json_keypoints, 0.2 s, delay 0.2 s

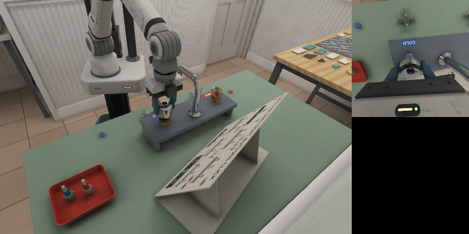R 576 268 967, 0 0 -100, -42 91 0, 56. Camera 1096 201 1414, -72 15 -68, 16 99 5
{"arm": {"points": [576.6, 268.6, 1087.1, 592.2, 233.7, 967.2, 560.6, 302.6, 967.0]}}

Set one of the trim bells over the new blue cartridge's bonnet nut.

{"arm": {"points": [575.6, 267.7, 1038.5, 590.9, 234.6, 918.6, 560.7, 300.4, 918.4]}}
